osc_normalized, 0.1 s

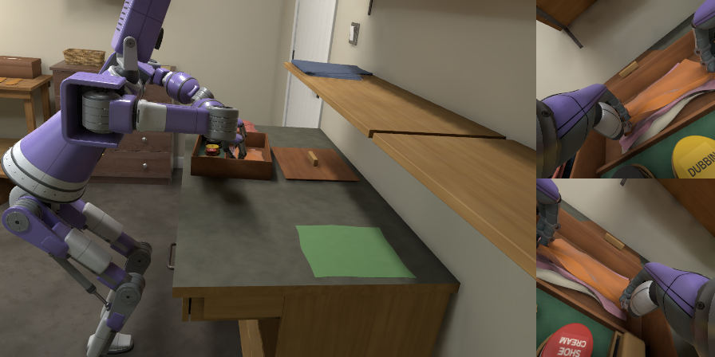R 464 127 39, 21 -2 -98, 98 -6 21, 0, tips 16 49 121, 20 56 125, 4 54 124, -13 51 122. L 477 316 41, 21 -2 -98, -98 7 -21, 0, tips 17 -47 121, 21 -61 126, 4 -57 125, -13 -54 122. Base. Camera 355 -1345 585, 15 91 -38, 99 -12 9

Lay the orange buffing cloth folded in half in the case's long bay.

[0.003, 0.002, -0.004, 0.000, 0.000, 0.000, 0.99, 0.000, 0.000, 0.000, 0.000, 0.000, 0.000, 0.000, 0.000, 0.000, 0.000, 0.000, 0.000, 0.000, 0.000, 0.000, 0.000, 0.000, 0.000, 0.99, 0.000, 0.000, 0.000, 0.000, 0.000, 0.000, 0.000, 0.000, 0.000, 0.000, 0.000, 0.000, 0.000, 0.000, 0.000]
